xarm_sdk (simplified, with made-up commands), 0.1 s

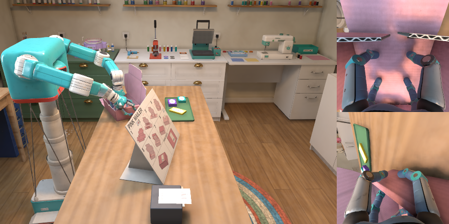R 510 -124 49, 71 16 -68, -62 60 -51, 33, tips 0 -23 123, 23 0 123, 0 23 123, -23 0 123. L 422 9 15, 0 0 -100, 34 94 0, 79, tips 0 46 123, 46 0 122, 0 -46 123, -46 0 123. Base. Camera 565 -1668 773, 10 90 -43, 99 -10 1
right.set_servo_cartesian([510.4, -124.2, 48.6, -143.5, 31.8, -112.4])
right.set_gripper_position(225)
right.move_thumb(0.0, -23.3, 123.2)
right.move_index(23.0, 0.0, 123.0)
right.move_middle(0.0, 23.4, 122.6)
right.move_ring(-23.2, 0.0, 123.4)
left.set_servo_cartesian([422.1, 9.2, 14.7, -180.0, 0.3, 160.4])
left.set_gripper_position(531)
left.move_thumb(0.0, 46.1, 123.3)
left.move_index(46.2, 0.0, 122.4)
left.move_middle(0.0, -46.1, 122.6)
left.move_ring(-45.6, 0.0, 122.9)
base.move(0.0, 0.0, 0.0)

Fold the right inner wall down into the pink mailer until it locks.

right.set_servo_cartesian([515.4, -123.7, 48.1, -143.7, 31.6, -108.8])
right.set_gripper_position(216)
right.move_thumb(0.0, -22.7, 123.1)
right.move_index(22.6, 0.0, 123.0)
right.move_middle(0.0, 22.1, 122.0)
right.move_ring(-22.8, 0.0, 122.7)
left.set_servo_cartesian([421.8, 10.2, 3.9, -180.3, 0.4, 160.6])
left.set_gripper_position(538)
left.move_thumb(0.0, 46.8, 123.2)
left.move_index(47.0, 0.0, 124.3)
left.move_middle(0.0, -46.8, 123.3)
left.move_ring(-46.9, 0.0, 123.6)
base.move(-0.1, 0.0, 0.0)
